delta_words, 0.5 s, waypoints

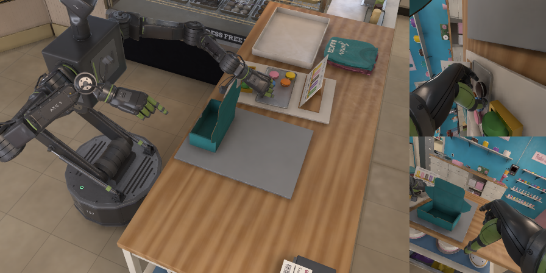R -167 885 895, 44 88 19, 86 -35 -36, 72, tips 15 -12 123, 15 106 124, 6 43 74, -10 40 66, -21 39 60. L 268 1083 1221, 48 73 48, -71 0 71, 34, tips 15 -13 124, 15 -81 125, 6 -43 74, -10 -40 66, -21 -39 59. Base. Camera 1114, 1 75 67, 100 -1 0

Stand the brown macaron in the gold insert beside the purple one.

R right 0 tipaway 0 close 1t500500500i500500500m500500500r500500500l500500500 L right 0 tipnear 1 close 10t500493500i500507500m500500500r500500500l500500500 B500500500
